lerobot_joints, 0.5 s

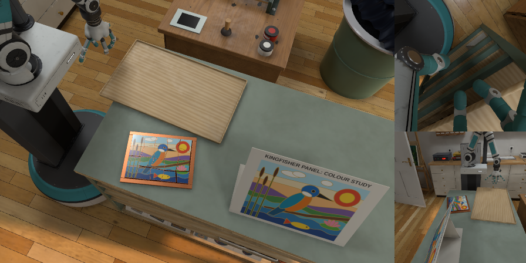R joints -71 16 140 1 24 74, 169 318 51, 0 0 -100, 100 -6 0, 42, tips 0 -34 147, 112 -36 129, 15 21 147, -16 21 147, -112 -36 129. Torso joints 683. Base. Camera 840 -418 1113, -11 42 -90, 94 35 4
{"j1.pos": -70.8, "j2.pos": 16.4, "j3.pos": 139.9, "j4.pos": 0.6, "j5.pos": 23.6, "j6.pos": 73.5, "grip.pos": 26, "thumb_x.pos": 0.0, "thumb_y.pos": -34.5, "thumb_z.pos": 146.6, "index_x.pos": 112.1, "index_y.pos": -36.0, "index_z.pos": 129.5, "middle_x.pos": 15.1, "middle_y.pos": 20.9, "middle_z.pos": 147.1, "ring_x.pos": -15.6, "ring_y.pos": 21.4, "ring_z.pos": 146.8, "little_x.pos": -112.0, "little_y.pos": -36.1, "little_z.pos": 129.3, "t1.pos": 682.7, "forward.pos": 0.0, "left.pos": 0.0, "turn_left.pos": 0.0}

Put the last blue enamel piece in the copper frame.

{"j1.pos": -71.0, "j2.pos": 16.8, "j3.pos": 139.4, "j4.pos": 0.5, "j5.pos": 23.8, "j6.pos": 73.8, "grip.pos": 26, "thumb_x.pos": 0.0, "thumb_y.pos": -34.3, "thumb_z.pos": 146.4, "index_x.pos": 112.0, "index_y.pos": -35.9, "index_z.pos": 129.5, "middle_x.pos": 14.9, "middle_y.pos": 21.0, "middle_z.pos": 147.3, "ring_x.pos": -15.5, "ring_y.pos": 21.2, "ring_z.pos": 146.8, "little_x.pos": -112.0, "little_y.pos": -36.1, "little_z.pos": 129.3, "t1.pos": 682.7, "forward.pos": 1.4, "left.pos": -38.7, "turn_left.pos": 0.0}
